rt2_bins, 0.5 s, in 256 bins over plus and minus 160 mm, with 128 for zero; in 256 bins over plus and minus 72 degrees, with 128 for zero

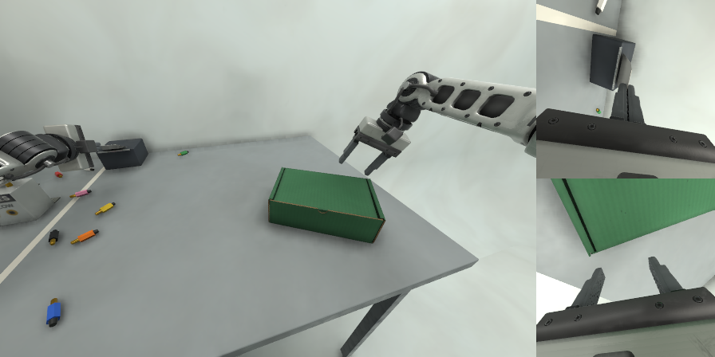R 624 -73 98, 9 35 -93, -6 94 34, 70. L 445 685 126, 77 53 -34, 28 19 94, 0. Base. Head 18 34. Camera 124 27 346, 79 26 -55, 31 -95 0

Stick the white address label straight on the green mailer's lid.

0 128 128 128 128 128 128 92 108 115 149 128 128 128 255 128 128 128 128 128
